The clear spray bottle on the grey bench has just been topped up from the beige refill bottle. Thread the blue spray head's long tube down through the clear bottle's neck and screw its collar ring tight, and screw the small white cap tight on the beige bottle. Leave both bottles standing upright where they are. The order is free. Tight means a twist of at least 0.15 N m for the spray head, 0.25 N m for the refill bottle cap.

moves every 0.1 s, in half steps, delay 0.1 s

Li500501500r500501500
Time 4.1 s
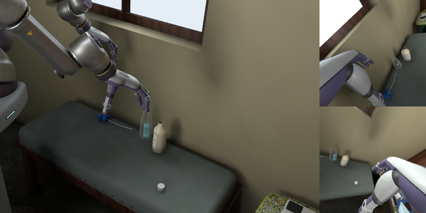C533 R482644471500600500590500544106t516488636i528615637m505616638r482616634 L447652576500600500410500456106t517512636i528385637m506384638r482384634

L514510495t500494501i499506501m500506500r501506500
L535524487500498500500t500489501i499511501m500512500r501512500
L561538478t500488501i499513500m500512500r501512500
L582552470500498500500t500488500i499511500m500512500r501512500
L593560468500496500500t500489500i499510500m500512500r501512500
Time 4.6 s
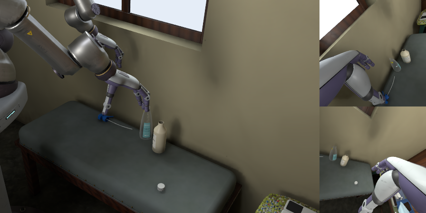C533 R482644471500600500590500543106t516488636i528615637m505616638r482616634 L456658573500600500411500455087t517500637i527398638m505396638r483396634

L595560468500496500500t500489500i499512500m500512500r501512500
L595560468499496498500t500489500i499511500m500512500r501512500
L594560467500496497500t500490500i499511500m500512500r501512500
L594558467500496497500t500491500i500505500m500505500r500505500
L597560467499496498500t500498500i499505500m500505500r500505500
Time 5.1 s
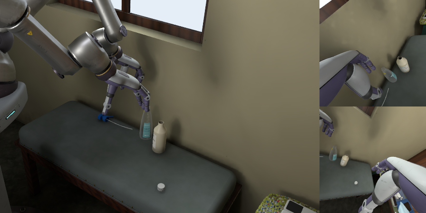C533 R482644471500600500590500544106t516488636i528615637m505616638r482616634 L482675564499600500413500451053t517484637i526415638m505415638r485415634

L594560469500496500500t500498500r500502500
L595560468502496499500t500500499m500501500
L595560468500496497500t500490498i500506499m500503499
L594562469499496498500t500498500i500501500m500501500
L572558477t500495500i500503500m500503500
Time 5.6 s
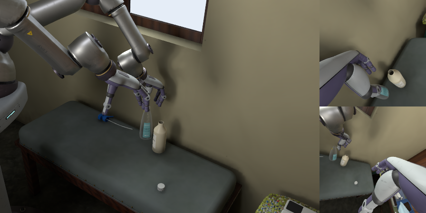C533 R482644471500600500590500543106t516488636i528615637m506616638r482616634 L506691555499600500415499448045t517479636i525419638m506418638r485417634

L541552488t500503501i500498500m500499500
L518536497i500498500m500499500
hold
Lt500501500
hold
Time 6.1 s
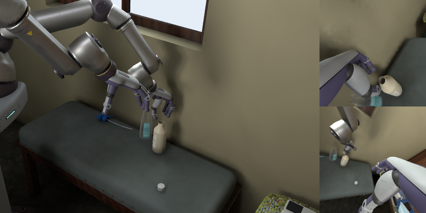C533 R482644471500600500590500544106t516488636i528615637m505616638r482616634 L516702552499600500415499447044t517479637i525419638m505418638r485417634

hold
L502502496
L502506489
L501510484
L502514482
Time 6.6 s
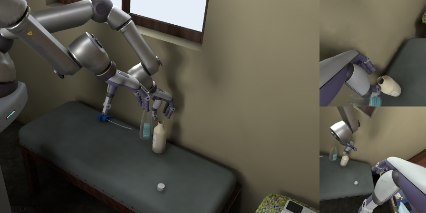C533 R482644471500600500590500544106t516488636i528615637m506616638r482616634 L517703550500600500415499447044t517479637i525419638m506418638r485417634

L501520484
L501526492
L500524497
L500518500
L500512500
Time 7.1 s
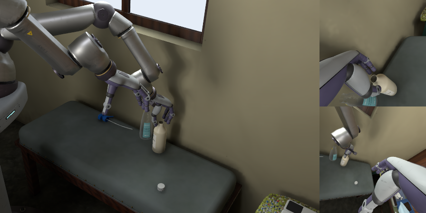C533 R482644471500600500590500544106t516488636i528615637m505616638r482616634 L517708548499600500415499447044t517479637i525418638m506418638r485417634

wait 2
Lt500499500i500501500r500501500
Lt500495500i500505500m500505500r500505500
Lr500505500
Lt500495500i500505500m500505500r500505500
Lt500496500i500505500m500505500r500505500
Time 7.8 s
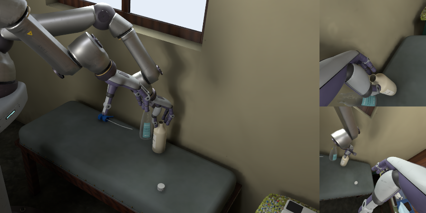C533 R482644471500600500590500544106t516488636i528615637m506616638r482616634 L517710548500600500415500447037t517475637i525422638m506422638r486421634

Lt500496500i500505500m500505500r500505500
Lt500496500i500505500m500505500r500505500
Lt500496500i500505500m500505500r500505500
Lt500496500i500505500m500505500r500505500
Lt500495500i499505500m500505500r500505500
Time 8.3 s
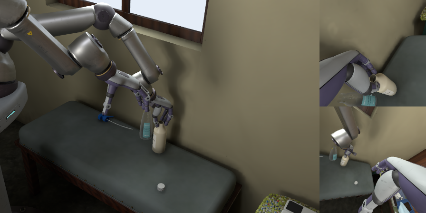C533 R482644471500600500590500544106t516488636i528615637m506616638r482616634 L517709548500600500415500447024t517470637i524430638m505429638r486429634

Lt499500500i499505500m500505500r500505500
Li500501500m500502500r500505500
Lt500492498i500503499m500501499r500505500
Lt501485496i500505498m500501499
Lt502481495i499509497m500503498
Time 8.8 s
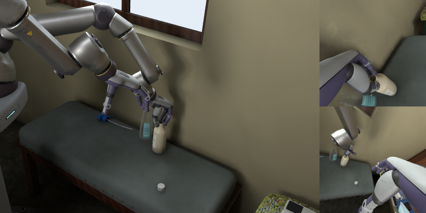C533 R482644471500600500590500544106t516488636i528615637m505616638r482616634 L517709548500600500415500447019t516469637i524434638m505434638r487437634

Lt502484496m500505498
Li499510497m500506498r500501500
hold
Lt501490497i499508497m500505498
hold
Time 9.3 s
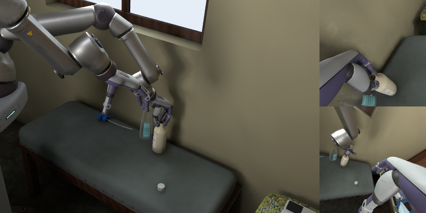C533 R482644471500600500590500544106t516488636i528615637m506616638r482616634 L517709548500600500415500447016t517466637i524434638m505433638r487439634

hold
L500498500i499507498m500504498
L498490497
L491482491
L473478473t501487496
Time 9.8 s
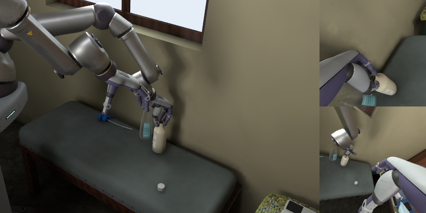C533 R482644471499600500590500544106t516488636i528615637m506616638r482616634 L516709548499600500415499447017t517467637i524434638m506433638r487439634

L453482452
L440488440t501486496i499509497m500505498
L434496436t502485496i499510497m500506498
L433500435
L433500435
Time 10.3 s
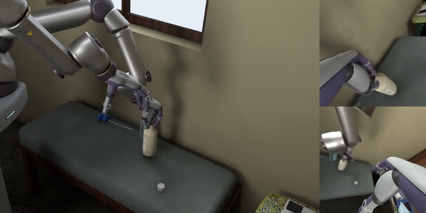C533 R482644471499600500590501544106t516488636i528615637m505616638r482616634 L504705535500600500415500447016t517466636i524433638m505433638r487439634

L433498435t501485496
L435500433
L435500433
L434500436
L442506443
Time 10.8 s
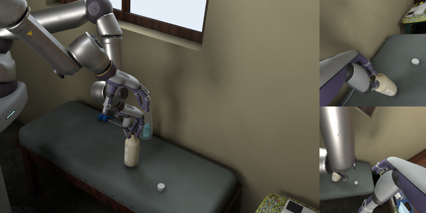C533 R482644471499600500590501544106t516488636i528615637m505616638r482616634 L487705519500600500415500447016t517466637i524433638m506433638r487439634

L452514453
L470518472
L489516488
L498510497
hold
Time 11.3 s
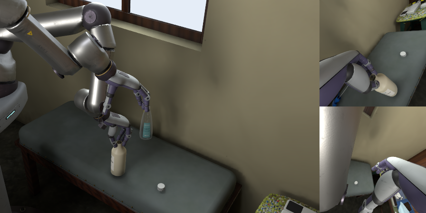C533 R482644471499600500590501544106t516488636i528615637m506616638r482616634 L475709507500600500415500447016t517466637i524433638m506433638r487439634

L500500500
hold
L500500500t500489497i499508497m500505498
L500500500t500496499i500503499m500502499
L500502500t500501500i500499500m500499500r500499500
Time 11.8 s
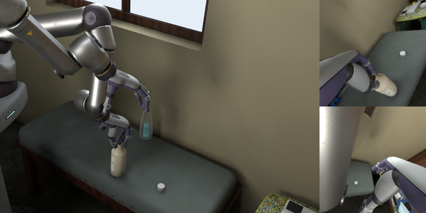C533 R482644471500600500590500544106t516488636i528615637m506616638r482616634 L475709507500600500415500447016t517466637i524433638m505433638r487439634

Lt500501500i500498500m500498500r500498500
L500500500t500501500i500498500m500498500r500497500
Lt500502500i500498500m500497500r500497500
L500496500t500505500i501494500m500494500r499493500
L500480500t500511500i501489500m500490500r499488500
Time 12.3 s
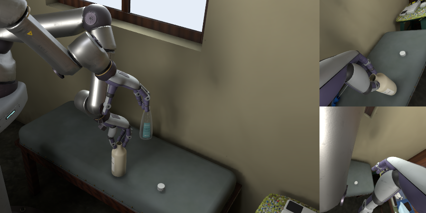C533 R482644471500600500590500544106t516488636i528615637m505616638r482616634 L475709507500600500415499447022t517468637i524431638m506430638r487436634

L500462500t500508500
L500454500t500504500i500495500r499489500
L500458500
L500474500
hold
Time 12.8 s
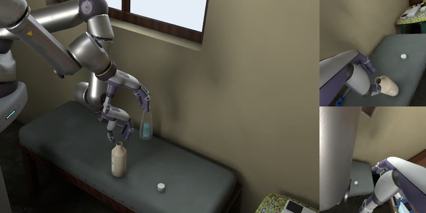C533 R482644471499600500590500544106t516488636i528615637m506616638r482616634 L475700506500600500415500447041t517477637i525420638m506421638r486421634

hold
hold
R507514503511498505500 Lt499502500i500498500m500498500r500498500
R515532507524494512500
R515556511534492520500
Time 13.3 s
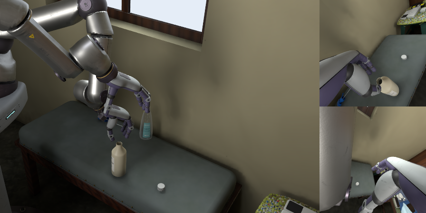C533 R483647471497600506589500545106t516488636i528615637m505616638r482616634 L475699507499600500415499447042t517478637i525419638m505420638r485418634

R513576515542490524500
R506598515546492526500
R496610515543496526500
R493620515541502522500
R489620513538508519500
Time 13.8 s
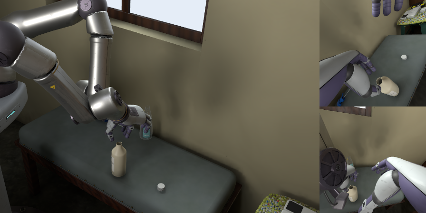C533 R483671477474587542586502551106t516488636i528615637m506616638r482616634 L475699507500600500415500447044t516479637i525418638m506419638r485418634

R485622511536512516500
R481622508532514514500 L504502499
R473622507528518512500 L523508491500498500500
R469620505524520510500 L545516480
R464618504520520508500 L570524467
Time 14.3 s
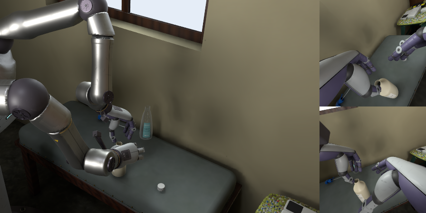C533 R477703481471565570592499539106t516488636i528615637m506616638r482616634 L478700505500600500416500446044t516479637i525418638m505419638r485418634

R461610504517520507500 L588530461500498500500
R464590501512518506500 L596532458
R474560501507514503500 L594532459499498498500
R487528499 L594532459
R496508501501502502500 L594536459499498498500
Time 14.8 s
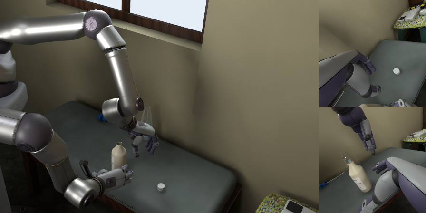C533 R469727482480555581597500525106t516488636i528615637m505616638r482616634 L503709494499600500417500445044t516479637i525418638m505419638r485418634

L584548462
L567564469
L538584485
L512598496
L500586500
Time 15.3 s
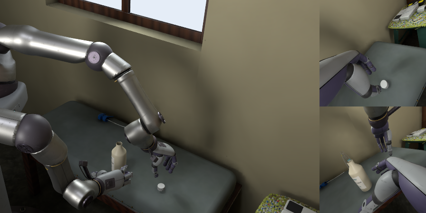C533 R469727482480554581597500524106t516488636i528615637m506616638r482616634 L520726486499600500417499444044t516479637i525418638m505419638r485418634

L498560501
L498532501
hold
hold
hold
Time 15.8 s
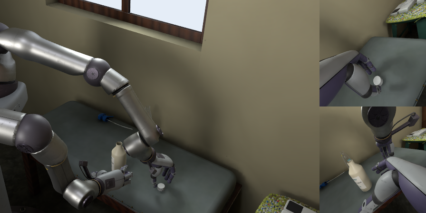C533 R469727482479554581597500524106t516488636i528615637m506616638r482616634 L520737486500600500417500444044t516479637i525418638m505419638r485418634

L500502500500498500500
L500504500
L501506502
L501508504
L500510503
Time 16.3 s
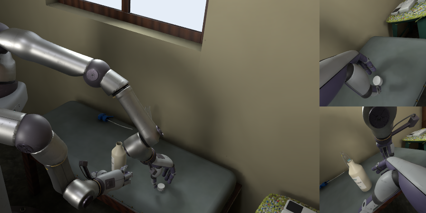C533 R469727482479554581597500524106t516488636i528615637m505616638r482616634 L520738487500600500418500443044t516479637i525418638m506419638r485418634

L501510502
L501510502
L500512500
L498512501
L500510500
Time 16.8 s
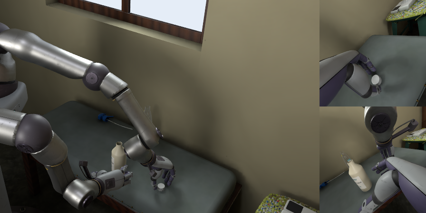C533 R469727482479554581597500524106t516488636i528615637m505616638r482616634 L520741487500600500417500444044t516479637i525418638m506419638r485418634

L500510500
L500510500
L500510500
L500510500
L500512500
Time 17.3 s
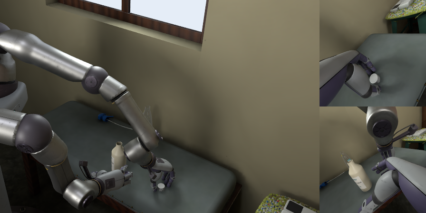C533 R469727482479554581597500524106t516488636i528615637m505616638r482616634 L520744487500600500418500443044t516479637i525418638m506419638r485418634

L500500500m500499500
L497500500t501499500
Lm500499500
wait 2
L500500500
L500498500t501494500i499507500m500505500r501506500
Lt500489500i499512500m500511500r501511500
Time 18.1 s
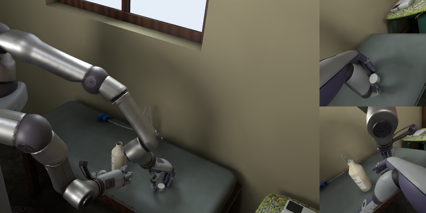C533 R469727482479554581597500524106t516488636i528615637m506616638r482616634 L520744487500600500418500443044t516479637i525418638m506418638r485418634

L502496499t500488500i499514499m500512500r501513500
Lt500488500i499508499m500512500r501513500
Lt500499500i500502500m500505500r501506500
Lt501496498i500503499m500500499r500504500
Lt501489496i499508498m500501498
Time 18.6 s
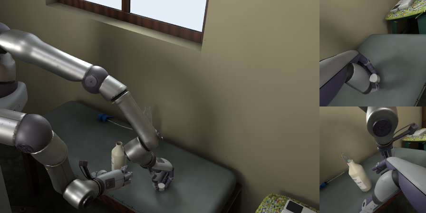C533 R469727482479554581597500524106t516488636i528615637m505616638r482616634 L520743487500600500418500443024t516470638i524430638m506430639r487434634

Lt502481494i499511496m500504497
Lt502481495i499512497m500505498
R509498509 L500488500t501489497i499509497m500504498
R525496529 L498464501
R537496545 L491438504500490500500
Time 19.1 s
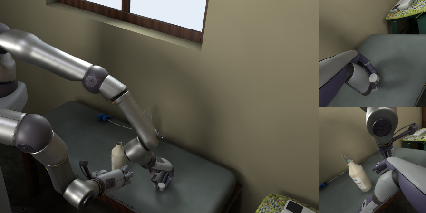C533 R469727483480554581597500524106t516488636i528615637m505616638r482616634 L520742487500600500417500443022t516468636i524430638m506429638r487435634

R542496548 L475416510500474500500t502487497m500504499
R534496537 L462406515501460502500t502485496i499509497
R516498518 L452402519501450502500t502483496i499510497m500505499
L448404520501446502500t503482495i499511497m500505498
R500500500 L449404522501446502500
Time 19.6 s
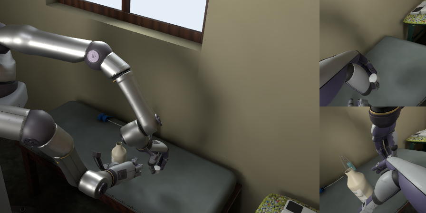C533 R478726493479554581597500525106t516488636i528615637m505616638r482616634 L512720490501600500436500423022t516468636i524431638m506430638r487435634

L446410524500446503500t503483495
L440420526500442503500
L428440530500440503500
L414470535500440503500
L403494540500442503500
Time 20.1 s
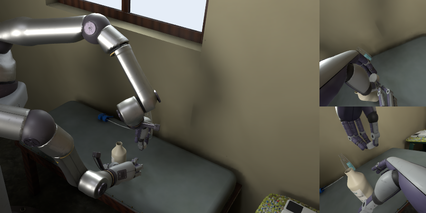C533 R478726493479554581597500524106t516488636i528615637m506616638r482616634 L496698497501600500483500401022t516468636i524430638m506429638r487435634

L400502542501446504500
L408506539501458504500
L431508530501478502500
L457508519501492502500
L483504507
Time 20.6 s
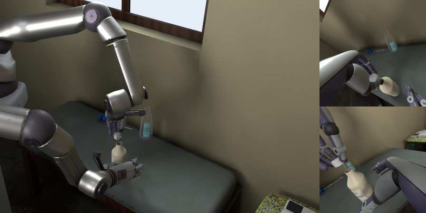C533 R478726493479554581597500524106t516488636i528615637m506616638r482616634 L472698507501600500524500403022t516468636i524430638m505429638r487435634

hold
hold
R498506511
R496512522
R492518533
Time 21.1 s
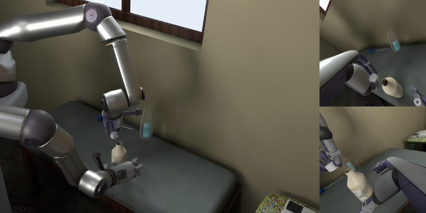C533 R478726493480554581597500524106t516488636i528615637m506616638r482616634 L470698508500600500525500403022t516468636i524430638m506429638r487435634

R491522539
R488524545
R488520545
R488518545
R487518544
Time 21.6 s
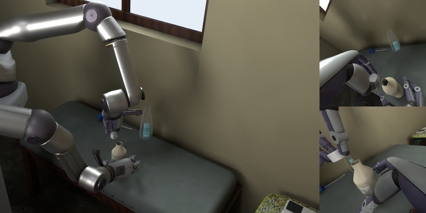C533 R475732505479554581597500525106t516488636i528615637m506616638r482616634 L470698508500600500525500403022t516468636i524430638m505429638r487435634

R490514537
R495508523
R497506512
hold
R500500500
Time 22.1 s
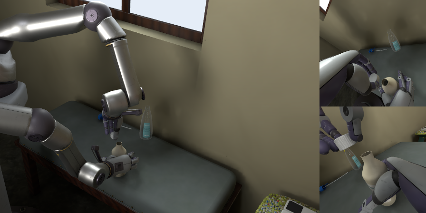C533 R473735513479554581597500524106t516488636i528615637m506616638r482616634 L470698508500600500525500403022t516468636i524430638m506429638r487435634

Lt502484496i499513496m500506498
Rt501506501i500503499
Rt503514502i500498501
Rt504529503i498483504
Rt505538501
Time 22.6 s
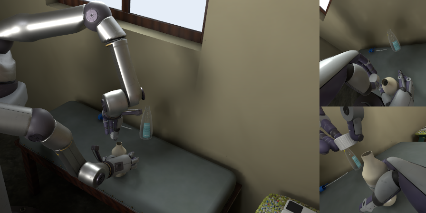C533 R473735513480554581597500524101t518498638i528614637m505616638r482616634 L470698508500600500525500403022t516468637i524431638m506430638r487435634

Rt504535499i498482503
Rt504533495i498482501
Rt503532492i498482501
Rt503532491i498482500
Rt502532490i498482499
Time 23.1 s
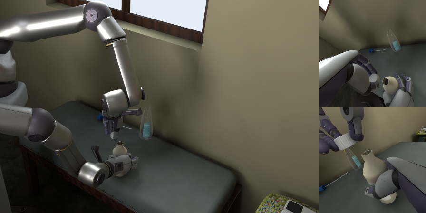C533 R473735513479554581597500524054t523534637i526592642m505616638r482616634 L470698508500600500525500403022t516468637i524431638m506430638r487435634

Rt501532490
Ri499485499
Ri499488500
hold
hold
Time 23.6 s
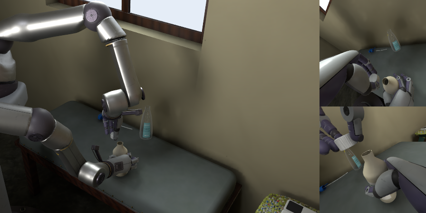C533 R473735513479554581597500524050t522536637i526588641m506616638r482616634 L470698508500600500525500403022t516468637i524431638m506430638r487435634

L506502498502500503500
L514504495505500506500
L521508492507500510500
L526510491508500511500
L526512489508500511500
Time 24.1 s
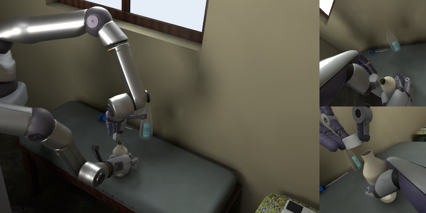C533 R473735513479554581597501524051t522536637i526590641m505616638r482616634 L473699507494600504525506403022t516468637i524431638m506430638r487435634

L525512490510500510500
L515512494
L506512498501500502500
hold
L500504500
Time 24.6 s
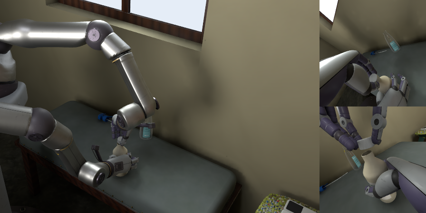C533 R473735513479554581597501524051t522536637i526590641m506616638r482616634 L478702506487599509524512404022t516468637i524431638m506430638r487435634

hold
hold
hold
hold
L500502500
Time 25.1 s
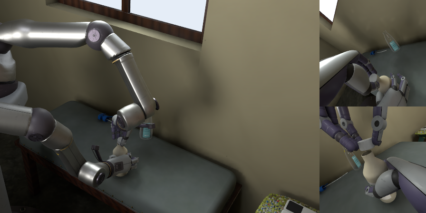C533 R473735513479554581597501524051t522536637i526590641m506616638r482616634 L478702506488599509524512404022t516468637i524431638m505430638r487435634

L500504500
L500506500
L500506500
L500506500
L500506500
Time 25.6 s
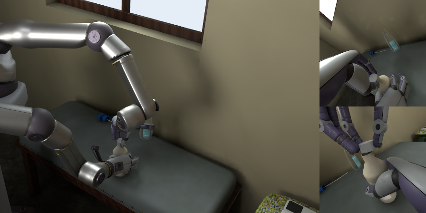C533 R473735513479554581597501524051t522536637i526590641m506616638r482616634 L477704506488599509524512404022t516468637i524431638m505430638r487435634

L500506500
L500508500
L500508500
R500500500500500500500 L500500500
hold
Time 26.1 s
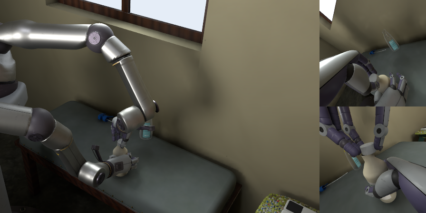C533 R473735513479554581597501524051t522536637i526590641m505616638r482616634 L478705506488599510524512404022t516468637i524431638m505430638r487435634

hold
hold
hold
hold
L498498501
L497498502
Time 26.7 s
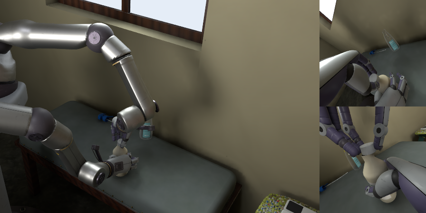C533 R473735513479554581597501524051t521536637i526590641m506616638r482616634 L478705506488599509524512404022t516468637i524431638m505430638r487435634

L495498504
L495500504
L497500502
L497500502
L497500502
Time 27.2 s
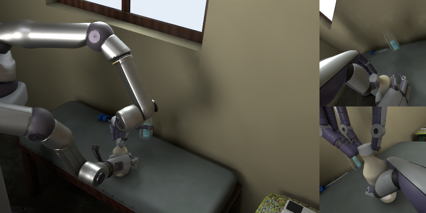C533 R473735513479554581597501524051t521536637i526590641m505616638r482616634 L476704506488599509524512404022t516468637i524431638m505430638r487435634

hold
hold
hold
hold
L498502501500502500500
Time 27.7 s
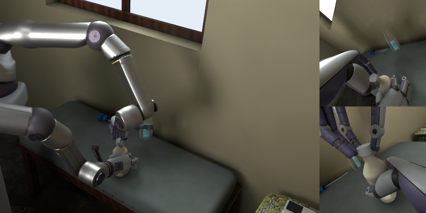C533 R473735513479554581597501524051t521536637i526590641m506616638r482616634 L476704507488599509524512404022t516468637i524431638m505430638r487435634

L498504501498502497500
L498504501496500495500t502486496i499510497m500504498
L498502501495500494500t502489497i499509497
L497502502495502494500
L498504501496506495500
